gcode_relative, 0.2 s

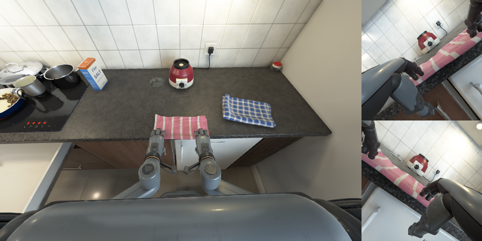R 400 -102 891, 51 -1 -86, 86 -3 51, 74, tips 17 4 124, 28 94 125, 6 94 124, -17 92 121. L 408 89 891, 51 -1 -86, -86 2 -51, 74, tips 17 -4 124, 28 -94 125, 6 -95 124, -17 -91 121. Base. Head -2 55. Camera 121 -2 1490, 57 -2 -82, -3 -100 0

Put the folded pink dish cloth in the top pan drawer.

T1 G91 G1 X-4.3 Y0.6 Z-4.8 A-0.5 B-5.7 C0.0 S73.1
T1 M100 (thumb) 0.0 -4.8 -0.8
T1 M100 (index) -0.2 1.4 -0.1
T1 M100 (middle) 0.0 -1.3 -0.1
T1 M100 (ring) 0.0 -0.3 0.1
T2 G91 G1 X-4.5 Y0.0 Z-4.4 A-0.1 B-6.3 C0.1 S66.5
T2 M100 (thumb) 0.0 0.1 -1.0
T2 M100 (index) -0.1 0.4 -1.2
T2 M100 (middle) 0.0 1.1 -0.8
T2 M100 (ring) 0.3 1.6 0.0
